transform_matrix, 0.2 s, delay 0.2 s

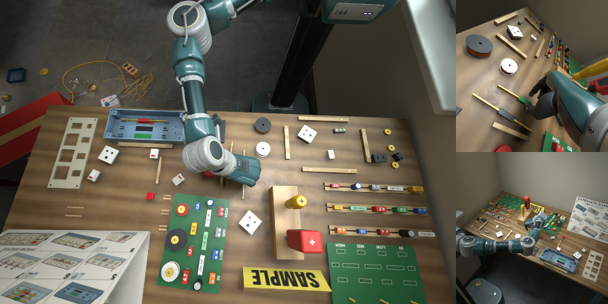R 561 -277 37, 1 0 -100, 0 100 0, 10, tips 15 29 125, 15 65 126, 6 44 74, -10 40 66, -21 39 59. Base. Camera 715 -321 667, -33 -1 -95, -6 100 1
matrix: -1.000 -0.005 0.009 0.561 -0.005 1.000 0.000 -0.277 -0.009 0.000 -1.000 0.037; gripper: 0.010; thumb: 0.015 0.029 0.125; index: 0.015 0.065 0.126; middle: 0.006 0.044 0.074; ring: -0.010 0.040 0.066; little: -0.021 0.039 0.059
base: 0.000 0.000 0.000

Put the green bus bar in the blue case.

matrix: -1.000 -0.007 0.012 0.561 -0.007 1.000 -0.001 -0.276 -0.012 -0.001 -1.000 0.032; gripper: 0.011; thumb: 0.016 0.029 0.125; ring: -0.010 0.040 0.065
